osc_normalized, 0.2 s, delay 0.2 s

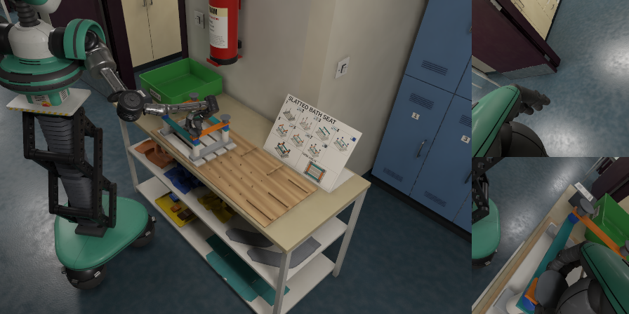R 67 -597 171, -1 0 -100, 59 81 0, 28, tips 15 25 123, 23 68 124, 6 67 124, -9 41 58, -21 41 52. L 328 378 332, 0 0 -100, -100 -1 0, 96, tips 15 12 123, 21 -106 124, 4 -106 125, -13 -107 122, -28 -104 102. Base. Camera -1293 -977 1220, 76 10 -65, 15 -99 2

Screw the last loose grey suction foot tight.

[0.002, -0.001, -0.001, -0.001, -0.003, -0.572, 0.73, 0.000, 0.000, 0.000, 0.000, 0.000, 0.000, 0.000, 0.000, 0.000, 0.000, 0.000, 0.000, 0.000, 0.000, 0.000, 0.000, 0.000, 0.000, 0.000, 0.000, 0.000, -1.00, 0.000, 0.000, 0.000, 0.000, 0.000, 0.000, 0.000, 0.000, 0.000, 0.000, 0.000, 0.000, 0.000, 0.000, 0.000, 0.000, 0.000, 0.000]
